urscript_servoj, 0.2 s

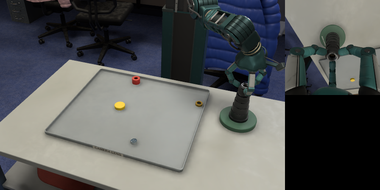R joints -33 43 61 41 -107 90, 464 337 143, 0 0 -100, 70 -72 0, 34, tips 0 -25 136, 22 13 136, -22 12 136. Torso joints 822. Base. Camera 1368 308 755, -75 -28 -60, -34 94 -1
servoj([-0.5834, 0.7418, 1.0596, 0.7209, -1.8684, 1.5781])
rq_move(197)
set_thumb([0.000, -0.025, 0.136])
set_index([0.022, 0.013, 0.136])
set_middle([-0.022, 0.012, 0.136])
set_torso([0.822])
set_base([0.000, 0.000, 0.0000])

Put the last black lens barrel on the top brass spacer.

servoj([-0.5816, 0.6958, 1.1332, 0.7162, -1.7791, 1.7273])
rq_move(222)
set_thumb([0.000, -0.015, 0.130])
set_index([0.008, 0.004, 0.127])
set_middle([-0.007, 0.004, 0.127])
set_base([0.000, 0.000, 0.0003])
